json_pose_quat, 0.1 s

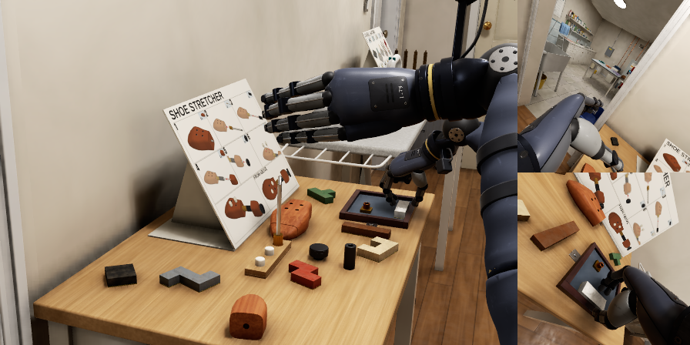R 203 -597 38, -14 -33 -93, 92 -39 1, 31, tips 15 24 124, 24 70 125, 6 70 125, -10 40 66, -21 39 59. L 497 -3 371, 42 -83 -36, -90 -43 -7, 96, tips 15 12 123, 21 -106 124, 4 -106 125, -13 -107 122, -28 -104 102. Base. Camera 600 750 518, -5 -95 -30, -100 5 2
{"right": {"position": [0.203, -0.597, 0.038], "rotation": [0.102, 0.822, 0.541, -0.149], "gripper": 0.031, "thumb": [0.015, 0.024, 0.124], "index": [0.024, 0.070, 0.125], "middle": [0.006, 0.070, 0.125], "ring": [-0.010, 0.040, 0.066], "little": [-0.021, 0.039, 0.059]}, "left": {"position": [0.497, -0.003, 0.371], "rotation": [0.276, 0.687, -0.458, 0.492], "gripper": 0.096, "thumb": [0.015, 0.012, 0.123], "index": [0.021, -0.106, 0.124], "middle": [0.004, -0.106, 0.125], "ring": [-0.013, -0.107, 0.122], "little": [-0.028, -0.104, 0.102]}, "base": [0.000, 0.000, 0.000]}

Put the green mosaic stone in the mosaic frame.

{"right": {"position": [0.204, -0.596, 0.056], "rotation": [0.102, 0.821, 0.541, -0.149], "thumb": [0.015, 0.023, 0.125], "ring": [-0.010, 0.040, 0.065]}}
